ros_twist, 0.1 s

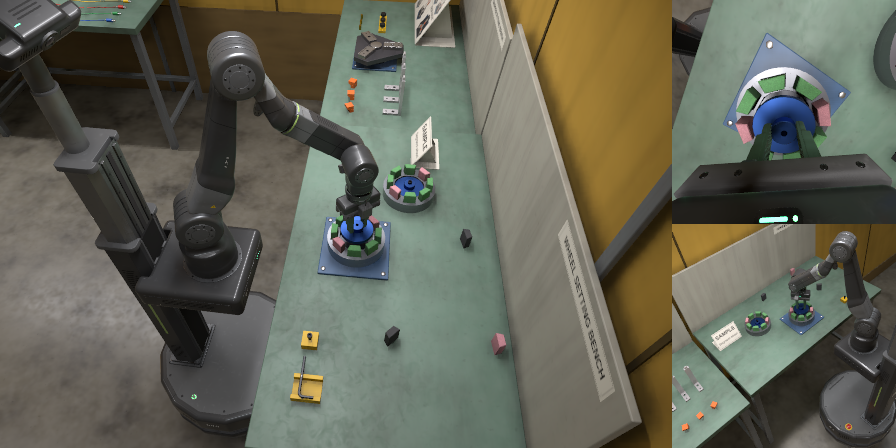R 461 102 967, 0 0 -100, 79 62 0, 33. Base. Camera 508 -704 1949, -8 63 -77, 99 13 0

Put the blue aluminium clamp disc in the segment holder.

twist: {linear: {x: 0.003, y: -0.006, z: -0.081}, angular: {x: 0.00, y: 0.00, z: 0.00}}
gripper: {position: 0.023}
cmd_vel: {linear: {x: 0.000, y: 0.000}, angular: {z: 0.00}}
